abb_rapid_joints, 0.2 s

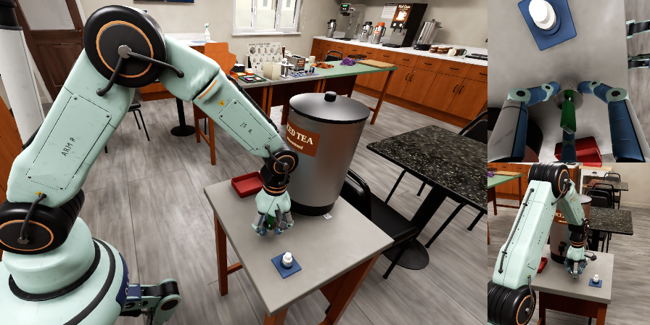R joints 8 22 104 2 42 -143, 459 -64 834, 1 0 -100, -70 71 -1, 36, tips 0 -25 146, 23 13 146, -23 13 146. Torso joints 174. Camera 211 -436 1365, 32 76 -57, 93 -37 3
MoveAbsJ [7.6,22.1,104.3,2.0,42.2,-143.3], vmax, fine, tool0;
g_MoveTo 36.0;
Set_thumb [0.0,-25.4,146.4];
Set_index [22.9,13.2,146.0];
Set_middle [-22.8,12.9,146.4];
Set_torso [174.3];

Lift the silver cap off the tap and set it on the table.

MoveAbsJ [7.6,23.4,104.7,2.0,40.3,-143.4], vmax, fine, tool0;
g_MoveTo 21.0;
Set_thumb [0.0,-17.1,143.3];
Set_index [14.6,8.1,142.7];
Set_middle [-12.6,5.9,142.4];
